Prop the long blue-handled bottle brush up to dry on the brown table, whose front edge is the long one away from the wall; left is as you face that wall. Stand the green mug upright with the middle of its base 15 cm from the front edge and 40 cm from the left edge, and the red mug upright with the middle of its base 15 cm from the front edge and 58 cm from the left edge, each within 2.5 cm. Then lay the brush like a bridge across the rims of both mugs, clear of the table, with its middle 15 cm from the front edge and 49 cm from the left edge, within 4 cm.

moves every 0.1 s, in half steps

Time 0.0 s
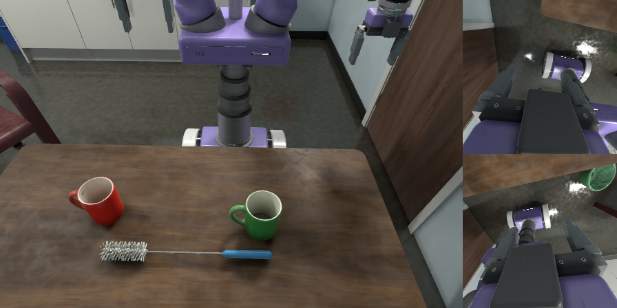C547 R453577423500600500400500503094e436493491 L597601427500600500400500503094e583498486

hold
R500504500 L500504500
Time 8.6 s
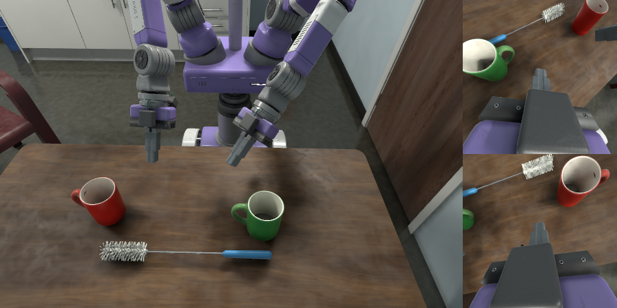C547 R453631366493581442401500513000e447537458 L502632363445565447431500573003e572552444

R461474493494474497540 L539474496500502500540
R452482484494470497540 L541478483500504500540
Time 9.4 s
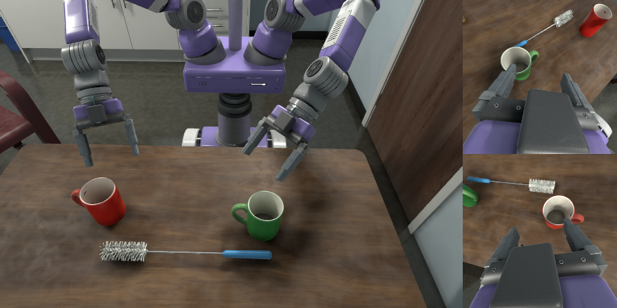C547 R432624359523576439406502466094e410556465 L519623353442564450435500576094e582557445

R452490482492468499500 L540498464500504500500
R451496480492466499500 L538504466500504500500
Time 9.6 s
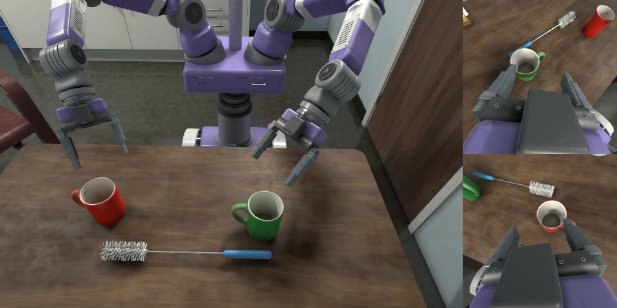C547 R427623357531574440411501455094e404564465 L524623349441564452437500577094e583561444

R450502482494468499500 L538510466500504500500
R464514488494476499500 L531514471
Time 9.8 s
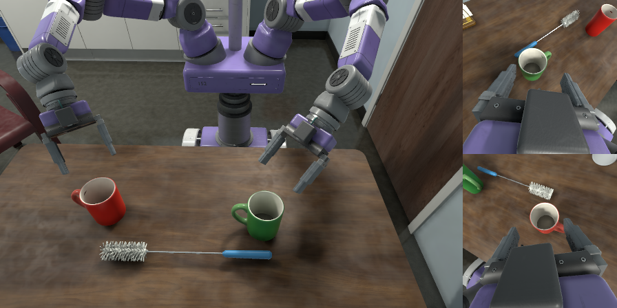C547 R421623355539572443417501444094e401572463 L528624345440565453438500578094e584565442

R477522492496484499500 L522512479
R488516496498492500500 L512508490
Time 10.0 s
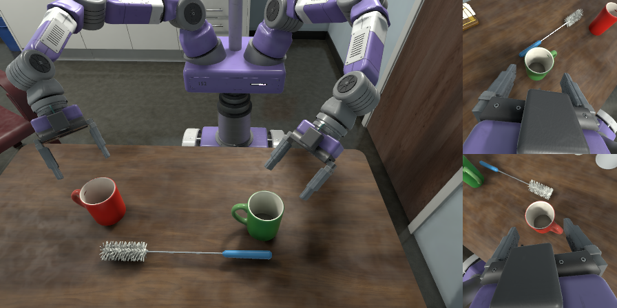C547 R419625354543571444421500439094e401577461 L530625343440565453438500579094e584568440

R498506498
hold
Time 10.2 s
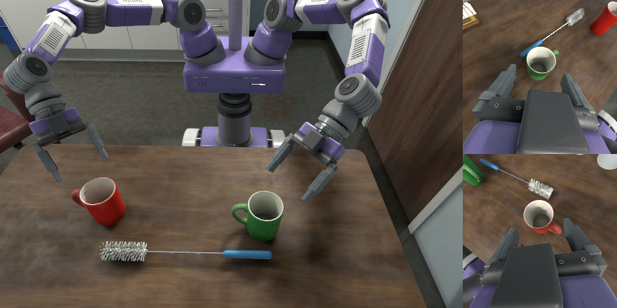C547 R418626354544571445421500438094e401578460 L531626342440564453438500579094e584568440

hold
R508508491 L489510494
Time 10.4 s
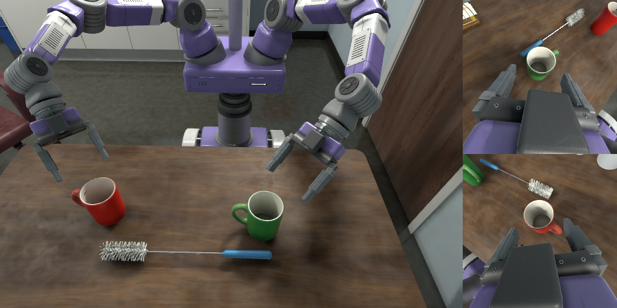C547 R418626354544571444421500438094e401578460 L531626342440564453438500579094e584568440

R517518485 L478520488
R522530475 L469530481
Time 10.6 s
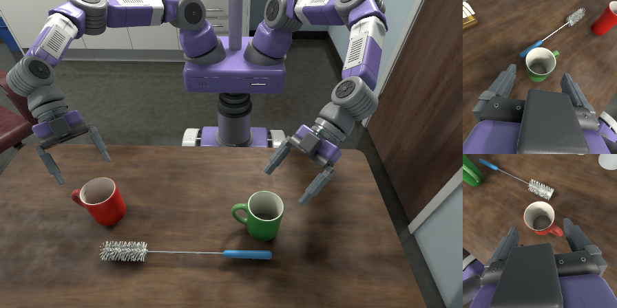C547 R420628352544571445421500438094e402580459 L529628341440565453438500579094e582570438

R523536469 L465534476
R525540470 L464538472
